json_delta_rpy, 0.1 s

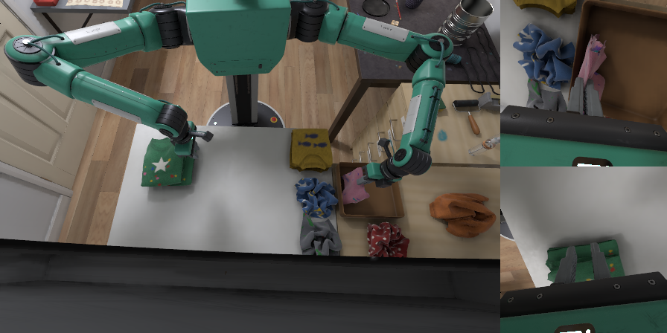R 468 -185 181, 0 10 -100, 99 -10 -1, 22. L 603 410 131, -2 -29 -96, 9 95 -29, 3. Base. Camera 852 -2 970, -37 1 -93, 6 100 -1

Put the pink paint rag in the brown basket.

{"left": {"position": {"x": 0.5, "y": 4.7, "z": -4.4}, "rotation": {"roll": -1.3, "pitch": 0.2, "yaw": 0.0}, "grip": 0.02}}
